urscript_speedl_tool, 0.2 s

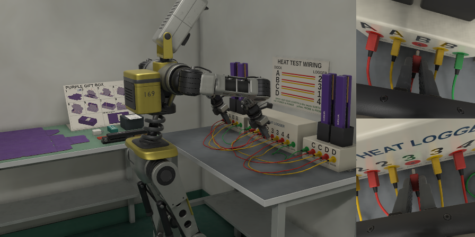R 424 537 1838, 45 87 21, 43 0 -90, 13. L 272 538 2157, 45 87 22, 43 0 -90, 13. Base. Camera 1401, -1 23 97, 100 3 0

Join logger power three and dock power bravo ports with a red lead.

speedl(in_tool([0.005, 0.003, 0.011, 0.00, 0.00, 0.00]), a=5) # right
rq_move(255) # right
speedl(in_tool([0.006, -0.001, 0.010, 0.00, 0.00, 0.00]), a=5) # left
rq_move(255) # left
set_base([0.000, 0.000, 0.00])
